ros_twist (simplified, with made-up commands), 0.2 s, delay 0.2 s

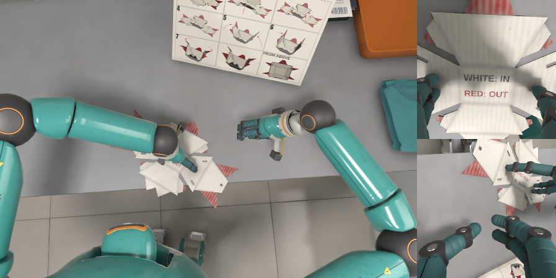R 443 -241 932, -1 52 -85, -1 85 52, 14, tips 0 -16 145, 12 15 146, -12 15 146. L 380 -34 835, 0 0 -100, -44 -90 0, 126, tips 0 74 145, 12 -73 146, -12 -74 146. Base. Camera 242 -149 1772, 21 2 -98, 8 -100 0

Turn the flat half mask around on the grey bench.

right_twist: {linear: {x: 0.000, y: 0.000, z: 0.000}, angular: {x: 0.00, y: 0.00, z: 0.00}}
right_gripper: {position: 0.014}
right_thumb: {thumb_x: 0.000, thumb_y: 0.000, thumb_z: 0.000}
right_index: {index_x: 0.000, index_y: 0.000, index_z: 0.000}
right_middle: {middle_x: 0.000, middle_y: 0.000, middle_z: 0.000}
left_twist: {linear: {x: 0.083, y: 0.030, z: -0.001}, angular: {x: 0.01, y: -0.01, z: -1.07}}
left_gripper: {position: 0.116}
left_thumb: {thumb_x: 0.000, thumb_y: 0.000, thumb_z: 0.000}
left_index: {index_x: 0.000, index_y: 0.001, index_z: 0.005}
left_middle: {middle_x: 0.000, middle_y: 0.000, middle_z: 0.000}
cmd_vel: {linear: {x: 0.000, y: 0.000}, angular: {z: 0.00}}
